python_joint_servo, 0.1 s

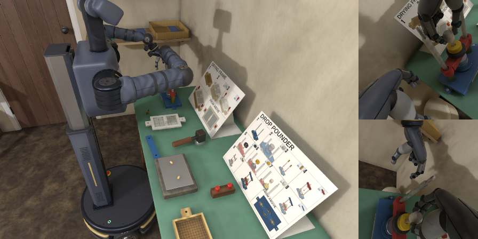R joints 88 -13 -91 82 62 -62 43, 431 270 180, 4 -3 -100, 53 85 0, 18, tips 15 29 124, 24 62 125, 5 62 125, -10 42 56, -22 42 51. L joints 72 101 -83 114 98 -43 -16, 420 442 151, 0 0 -100, -90 43 0, 70, tips 14 -4 124, 24 -89 125, 6 -89 125, -10 -40 66, -22 -39 60. Torso joints 689. Base. Camera 116 -995 837, 23 76 -61, 96 -27 2
right.servo_j([1.544, -0.224, -1.589, 1.435, 1.082, -1.085, 0.750])
right.gripper.move(0.018)
right.move_thumb(0.015, 0.029, 0.124)
right.move_index(0.024, 0.062, 0.125)
right.move_middle(0.005, 0.062, 0.125)
right.move_ring(-0.010, 0.042, 0.056)
right.move_little(-0.022, 0.042, 0.051)
left.servo_j([1.262, 1.757, -1.447, 1.996, 1.714, -0.756, -0.281])
left.gripper.move(0.070)
left.move_thumb(0.014, -0.004, 0.124)
left.move_index(0.024, -0.089, 0.125)
left.move_middle(0.006, -0.089, 0.125)
left.move_ring(-0.010, -0.040, 0.066)
left.move_little(-0.022, -0.039, 0.060)
torso.move(0.689)
base.move(0.000, 0.000, 0.000)

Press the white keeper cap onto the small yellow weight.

right.servo_j([1.545, -0.225, -1.588, 1.435, 1.083, -1.086, 0.750])
right.gripper.move(0.003)
right.move_thumb(0.017, 0.046, 0.119)
right.move_index(0.022, 0.053, 0.122)
right.move_middle(0.005, 0.054, 0.122)
right.move_ring(-0.011, 0.043, 0.056)
right.move_little(-0.021, 0.041, 0.051)
left.move_thumb(0.014, -0.003, 0.124)
left.move_ring(-0.010, -0.040, 0.065)
left.move_little(-0.021, -0.039, 0.060)
